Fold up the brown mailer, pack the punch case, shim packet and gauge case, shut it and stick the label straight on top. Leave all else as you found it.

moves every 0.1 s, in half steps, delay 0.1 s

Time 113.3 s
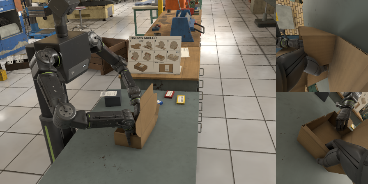C525 R477714552495598482526519595013t515532605i520558607m503558606r488553604l477555592e409645514 L498716606564573476545490589000t513468604i518458606m504459604r490461602l477460592e458654701

Rt499513495
Rt499512495i499493498r501493497
R500500500t498511495
hold
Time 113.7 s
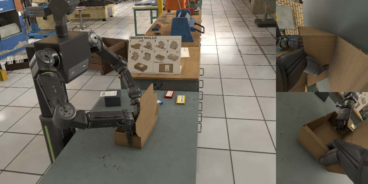C525 R477714552495598482526519595009t514534605i519554607m503556606r488550603l477555592e409645514 L498716606564573476545490589000t514468604i518458606m504459604r490461602l477460592e458654701

Rt496502499i499497498m501494499r501498498l500498500
Rt496503499i498485495m501487495r502496497
Rt496505498m501487495r503494496l500498500
Rt497508498m500486493r502493497
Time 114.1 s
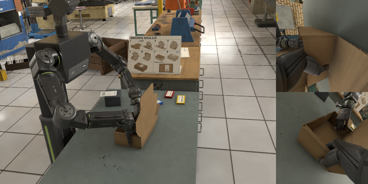C525 R477714553495598482526519595007t512531605i518551606m503551605r490549602l477553592e409645514 L498716606564573476545490589000t514468604i518458606m504459604r490461602l477460592e458654701

Rt498512496m500487492r501494498
Rt499516495m501487492r500497501
Rt501520493m502487492r498499502
hold
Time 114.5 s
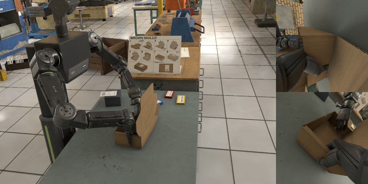C525 R477714553495598482526519595005t510530605i517548605m503547603r491546601l477552592e410645514 L498716606564573476545490589000t514468604i518458606m504459604r490461602l477460592e458654701

hold
Rt498508497m497489495r500504499
Rt498512495r501507499
Rt499516493m498488494r501507499
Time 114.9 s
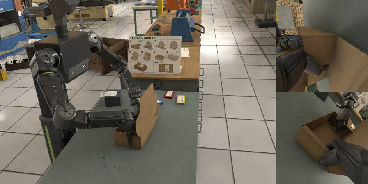C525 R477714553495598482526519595005t511530605i517548605m505547603r489547602l477552592e409645514 L498716606564573476545490589000t513468604i518458606m504459604r490461602l477460592e458654701

Rt501520491m500488493r500501500 Lt501469483i497524486m500503499
Rt503524489m500487492r500497501
Rt503528487m497487492
Lt500476489i498519491
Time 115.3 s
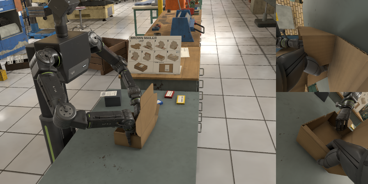C525 R477714553495598482526519595004t511530604i517548605m505546603r490550602l477552592e409645514 L498716606564573476545490589000t513468604i518458606m504458604r490461602l477460592e458654701

L500506502t500491497i499507497m500501499
L500504502t500501500i500499500m500499500r500499500l500499500
L500500502t500501500m500498500r500498500l500498500
L500496500498502498500t500500499i501494501m500497500r500497500l500497500
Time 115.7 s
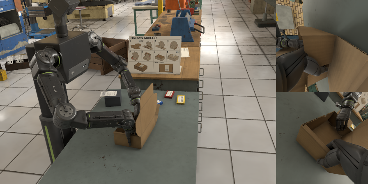C525 R477714552495598482526519595004t512531605i518548605m506547603r490549602l477552592e409645514 L498716606564573476545490589000t514471605i517458605m504458604r490460602l477460592e458654701

L502484500501502504500t500500499i501494501m500497500r500497500l500497500
L502470500504500513500t499503499i500490499m500494500r500493500l500495500
L502448500508500522500t499510500i500483499m500488501r500486501l499484500
L500430498511500528500t499515500i500483499m500487501r500484501l500481500
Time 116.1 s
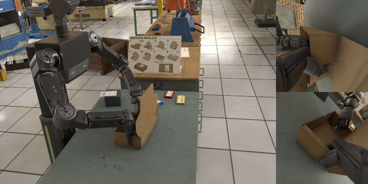C525 R477714552495598482526519595004t512531605i518548605m506547603r490549602l477552592e409645514 L499712606560576477546491589007t514473604i518453606m504453604r490455602l477455592e460652702

L502416498513500533500t499517500i500482500m500486501r500483500l499482501
L501414504512498535500t500517500i500483500m500485501r500483500l499481500
L503426531507488532500t500517500i500483500m500483501r500480500l500484499
L505444564501476527500t500517500i500482500m500480501r500482501l501485496
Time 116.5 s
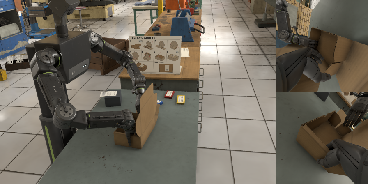C525 R477714552495598482526519595004t512531605i518548605m506547603r490549602l477552592e409645514 L499699607545588483546493588048t513493604i518430606m504435605r490433602l475429593e468645702

L507458590500468522500t500515499i500486500m500479500r500483500l501486494
L508466605499464520500i500492499m500485499l501490495
L508470609499464520500i500496499r500492499
L508472609499464520500l500497498
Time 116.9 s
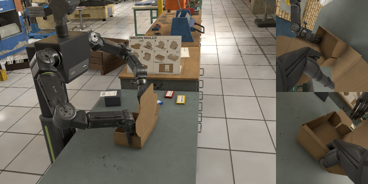C525 R477714552495598482526519595004t512531605i518548605m506547603r490549602l477552592e409645514 L500691625533594492526499597081t513510603i518413605m503411605r490413603l476413586e464632716

L508478609499464518500
L506484609499464518500
L505496611499462518500
L504508608499462520500l500501501
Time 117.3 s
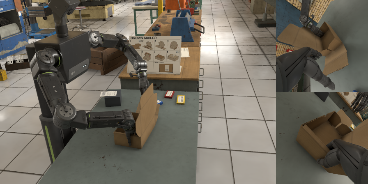C525 R477714552495598482526519595004t512531605i518548605m506547603r490549602l477552592e409645514 L501688642525597496507502600081t513510603i518412605m503411605r490410602l476412585e460621725

L502536596499462520500l500500501
L501562579499464520500
L499582553501464518500
L499586530501464518500
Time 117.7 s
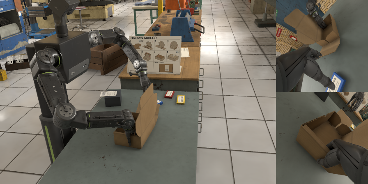C525 R477714552495598482526519595004t512531605i518548605m506547603r490549602l477552592e409645514 L501696659513599499483503599081t513510603i518412605m503411605r490410602l477414587e455611730

L496576511499464518500
L495560503499466518500
L498536500500476512500
hold
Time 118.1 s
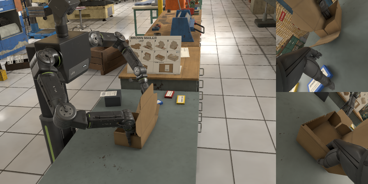C525 R477714552495598482526519595004t512531605i518548605m506547603r490549602l477552592e409645514 L501709661501600500462500593081t513510603i518412605m503411605r490410602l477414587e455619728

hold
hold
L496498497
hold
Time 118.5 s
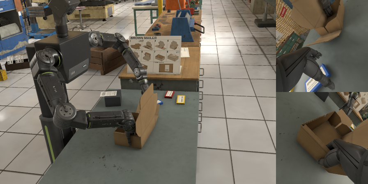C525 R477714552495598482526519595004t512531605i518548605m506547603r490549602l477552592e409645514 L501710661500600500460499591081t513510603i518412605m503411605r490410602l477414587e455621728

hold
hold
hold
R496498497
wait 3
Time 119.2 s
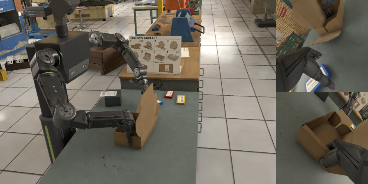C525 R477714552495598482526519595004t512531605i518548605m506547603r490549602l477552592e409645514 L501710661500600501460499592081t513510603i518412605m503411605r490410602l477414587e456621728

L491492484
L487486469
L485472459500508500500
L487462455500516500500
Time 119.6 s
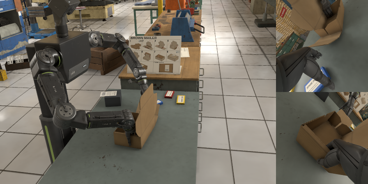C525 R477714552495598482526519595004t512531605i518548605m506547603r490549602l477552592e409645514 L500708658500600501460499592081t513510603i518412605m503411605r490410602l477414587e456621728

L493458458500522500500
L496462463500524500500
L496466467498524500500
L496468467498524500500m500499500
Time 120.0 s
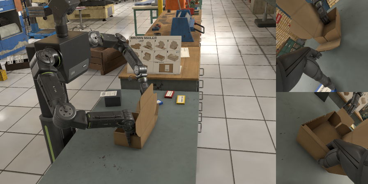C525 R477714552495598482526519595004t512531605i518548605m506547603r490549602l477552592e409645514 L499702651500600501472499596081t513510603i518412605m503411605r490410602l477414587e457621727

L496470465500526500500
L498470463500528500500
L499470461500530500500e522514479
L499472461500530500500
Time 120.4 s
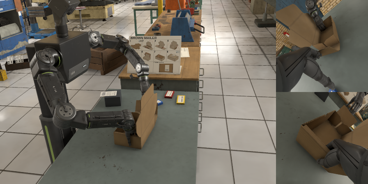C525 R477714552495598482526519595004t512531605i518548605m507547603r490549602l477552592e409645514 L499697645500600501488499599081t513510603i518412605m503412606r490410602l477414587e459623725

L499474461500530500500m501498500
L497478459500530500500m501498500
L497478457500530500500m501498499
L497478457500530500500m500499499
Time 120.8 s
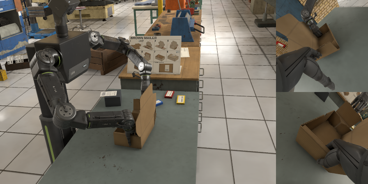C525 R477714552495598482526519595004t512531605i518548605m507547603r490549602l477552592e409645514 L499693638500600501507499600081t513510603i518412605m504410606r490410602l477414587e463626720

L496480455500528500500
L494482452500526500500
L490482450498526500500
L490484452498524500500
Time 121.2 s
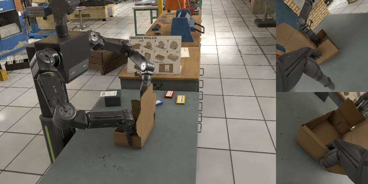C525 R477714552495598482526519595004t512531605i518548605m507547603r490549602l477552592e409645514 L498689630500600501524499597081t513510603i518412605m504411605r490410602l477414587e468630714

L494488466500516498500
hold
L497498495500502500500
L496498499
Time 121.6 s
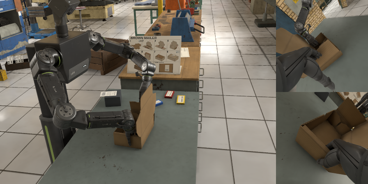C525 R477714552495598482526519595004t512531605i518548605m507547603r490549602l477552592e409645514 L498688624501600501533499595081t513510603i518412605m504410605r490410602l477414587e471633709

hold
L497500495t500498501i500503501m500502500r500502500l500503502
L489502468500504500500t500492501i500508501m500509500r500508500l500507504
L482508438500506500500t500488501i500512500m500513500r500512500l500510504
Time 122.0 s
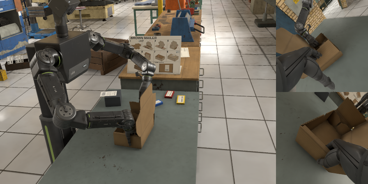C525 R477714552495598482526519595004t512531605i518548605m507547603r490549602l477552592e409645514 L497688624500600500533500595081t513509604i518414605m504412605r490412602l477415588e471633709

L477518421500506500500t500489500m500512500r500511500l500509503
L477532421i500505498m500512500r500511500l500509502
L481548432t500496499i500506499m500511500r500511500l500508501
L489560443500500498500t500496498m500505500r500510500l500506500
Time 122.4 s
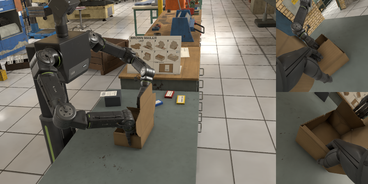C525 R477714552495598482526519595004t512531605i518548605m507547603r490549602l477552592e409645514 L494692611499600500536500593056t513496605i518427605m504428605r490426602l477428592e474639700

L498568463505502495500t500491500i500506500m500504500r500505500
L508568479511504494500t500495500r500503500
L515562495515508493500t501484499i500510499m500505500
L517552505520510491500t502472494i499516497m500508499
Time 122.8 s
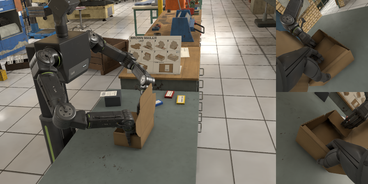C525 R477714552495598482526519595004t512531605i518548605m507547603r490549602l477552592e409645514 L494703605501600504537495593043t513490605i518434605m504434605r490434602l477432591e474645690

L517542509518510491500t502472493i499516497m500509498r499507500l500507500
L515534509516510491500t499506501i500495501m499497501r499500500l501500500
R498498502t498506499m498491496 L511528506512508492500t498515502i500489502l500499500
Rt499510498m498489495 L508522503509508495500t498519502i501486502
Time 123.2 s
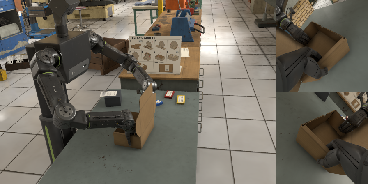C525 R477714552495598482526519595005t512530605i517548605m506547603r490549602l477552592e409645514 L498712606507599515543483589032t513481604i517437605m503437605r489436602l477434592e476647684

Rt500514497m498488494 L503516505t499508500i501493500l500499500
Rt502520494m499488493 L500510502502502498500t500501500m500499500
Rt503525491m499487492 Lt500498500i500502500
Rt504528487 L498502502t500498500i499504500
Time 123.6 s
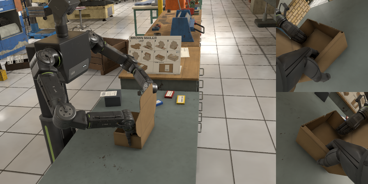C525 R477714552495598482526519595004t511529606i517547605m502545603r490549602l477552592e409645514 L498714607509598517545481587044t512489604i518430605m503434605r489434602l477433592e476647682

Lm501501500
Li500504500
hold
L500498502i500504500m500501500
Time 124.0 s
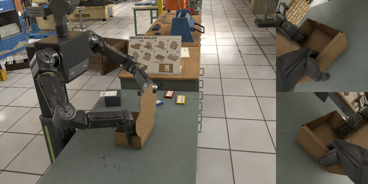C525 R477714552495598482526519595004t512531605i517548605m503546603r490549602l477552592e409645514 L498714607509598517545481587042t512487604i518433605m504434605r489434602l477433592e476647682

Lt501496500i500499500m500505500r501504500l500505500
Lt502483500i500499500m499507502r500509501l500513500
Lt502482500i500508500m499507502r500509501
Lt502483500i501507502m498507502r500510500
